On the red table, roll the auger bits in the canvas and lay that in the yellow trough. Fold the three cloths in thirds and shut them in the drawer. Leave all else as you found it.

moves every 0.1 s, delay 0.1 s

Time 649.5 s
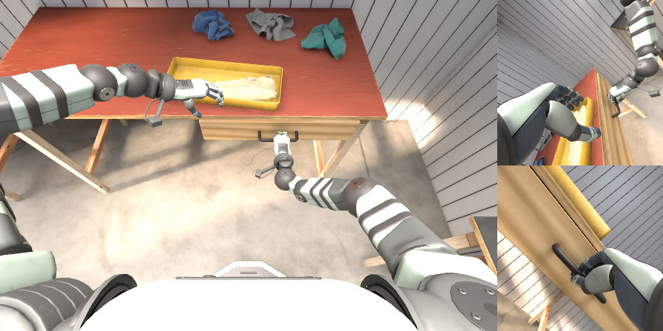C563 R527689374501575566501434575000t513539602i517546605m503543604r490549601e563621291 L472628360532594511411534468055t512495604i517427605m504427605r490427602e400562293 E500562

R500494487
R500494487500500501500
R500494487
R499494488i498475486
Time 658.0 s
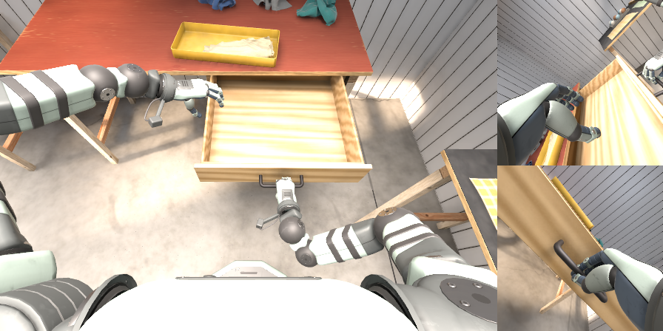C563 R527690328500588547501453588000t513541601i518547605m503543603r489549601e579628277 L472628361532594511411533468055t512495604i517427605m504427605r490427602e400562293 E500562

hold
hold
hold
R500499499
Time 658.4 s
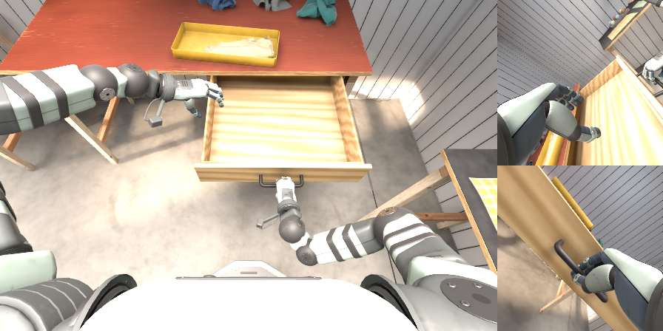C562 R527690329500588547501453588000t513542601i518547605m503542603r489548601e579628278 L472628361532594511411534468055t512495604i517427605m504427605r490427602e400562295 E500562

hold
hold
Rt505527480m501494497
R500499499t505526480i498477488
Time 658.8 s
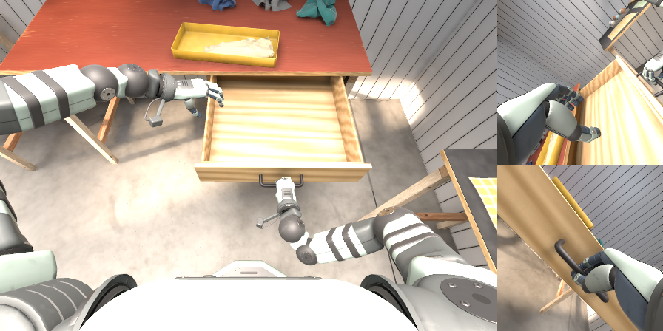C562 R527691330500588547501453588000t513542601i518546605m503541602r490547601e579628278 L472628361532594511411534468055t512495604i517427605m504427605r490427602e400562295 E500562

Ri498476488m501495498
hold
Rt504524481m501495498
Rt503519485i499481491m501496498
Rt500506494i500494498m500498499
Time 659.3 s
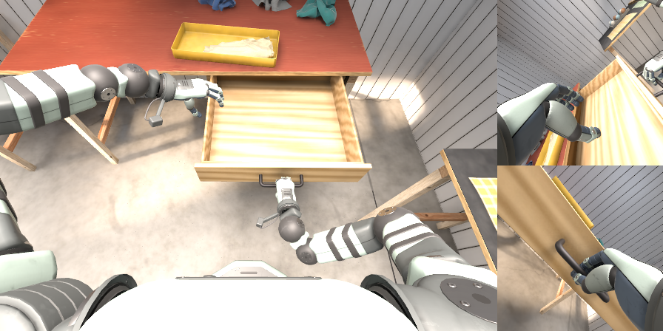C562 R527691330500588547501453588000t513543600i518546605m504540602r490546600e579628279 L472628361532594511411534468055t512495604i517427605m504427605r490427602e400562295 E500562

Rt499497499i502503502m499500500r500501500
Rt498497499i502504502m499501500
Ri501503501m500502500r500502500
Rt498498500i500502500m500503500r500502500
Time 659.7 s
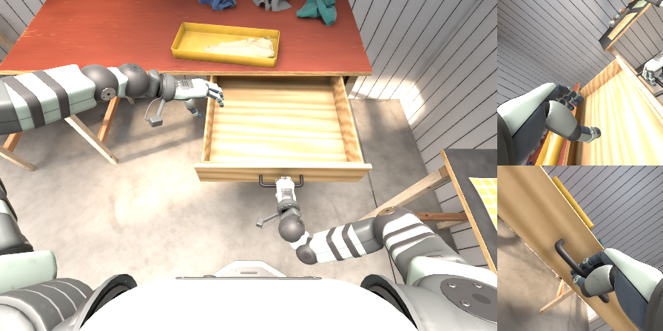C562 R527691330500588547501453588000t513540599i519551608m503540602r490547600e579628279 L472628361532594511411534468055t512495604i517427605m504427605r490427602e400562295 E500562

Rt498497500i500503499m500504500r500503500
Rt498491502i500505498m500510502r500507501
Rt498484503i499506498m500512502r500511501
Rt499481504i499508499m500515502r500513501
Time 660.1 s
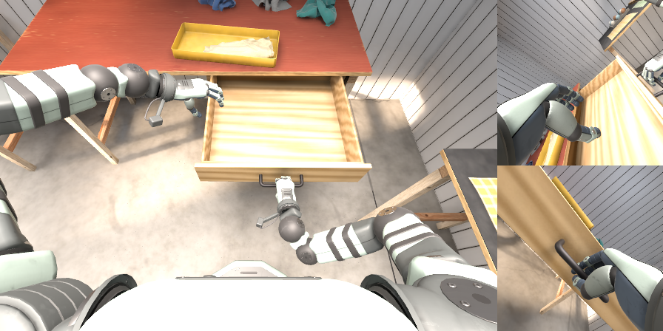C562 R527691330500588547501453588004t512535599i519555606m503547603r490552601e579628279 L472628362532594511411534468055t512495604i517427605m504427605r490427602e400562295 E500562

Rt500484503i499507500m500512501r500511501
Rm500508501r500506501
Rt501496501r500501500
hold
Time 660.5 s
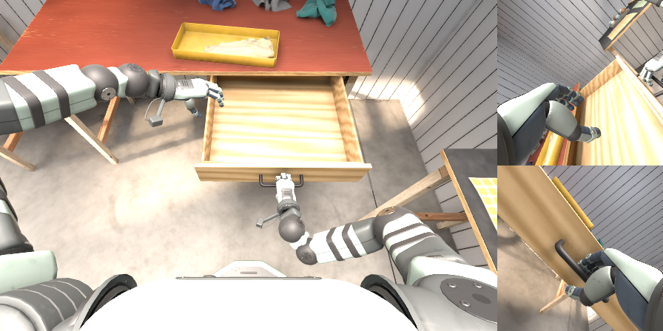C562 R527691330500588547501453588032t511517603i518562606m503561605r490564602e579628279 L472628362532594511411534468055t512495604i517427605m504427605r490427602e400562295 E500562

Rt501500501r500498500
hold
Ri500499499
Ri500499500
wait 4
R500489492e505502494 L496498495500499500500
